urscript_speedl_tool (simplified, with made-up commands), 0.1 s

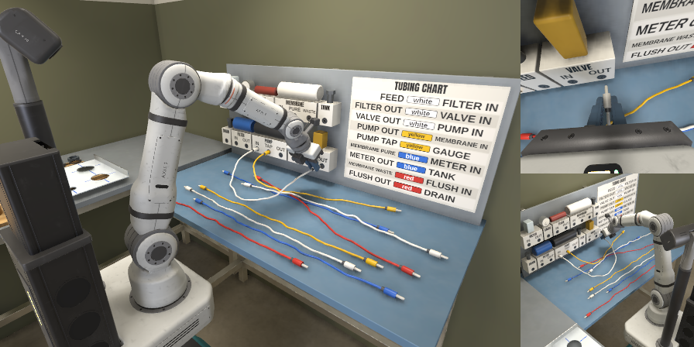R 179 427 1026, 43 79 43, 70 1 -72, 13. Camera 531, -1 40 92, 100 2 0

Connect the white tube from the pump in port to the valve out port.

speedl(in_tool([0.020, -0.006, 0.047, 0.09, -0.01, -0.13]), a=5)
rq_move(255)
